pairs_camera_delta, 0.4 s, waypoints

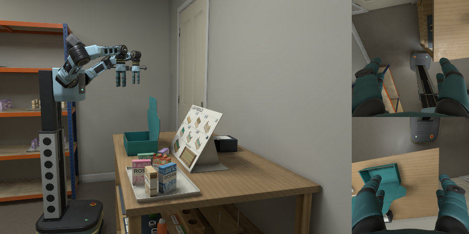R -359 -213 1705, -1 99 14, -12 -14 98, 112, tips 19 -66 131, 19 66 131, -19 66 131, -19 -66 131. L -327 -287 2136, -1 99 14, 11 14 -98, 112, tips 19 66 131, 19 -66 131, -19 -66 131, -19 66 131. Base. Camera 414, 1 -99 -14

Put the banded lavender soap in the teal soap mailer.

R: position x=+0 y=+1 z=-6 rotation rx=+0.3 ry=+0.0 rz=-0.1 | L: position x=+0 y=-1 z=-6 rotation rx=+0.3 ry=+0.0 rz=-0.1 | base forward=+5 left=-60 turn_left=+1.3
